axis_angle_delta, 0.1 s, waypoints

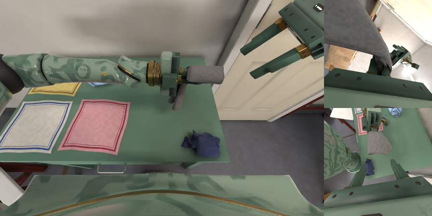R 392 -208 1111, 3 57 -82, 100 -5 0, 70. L 396 -116 1052, -9 -100 0, 36 -3 93, 7. Base. Head 0 60. Camera 155 0 1303, 50 0 -87, 0 -100 0

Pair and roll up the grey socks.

right position: 0.0 0.0 -0.1; rotation: -0.97 0.24 0.02 0.3; gripper: 7.0
left position: 0.0 0.0 -0.2; rotation: 0.32 -0.94 0.11 4.7; gripper: 0.0
base: 0.0 0.0 0.0
head: 0.0 -0.6
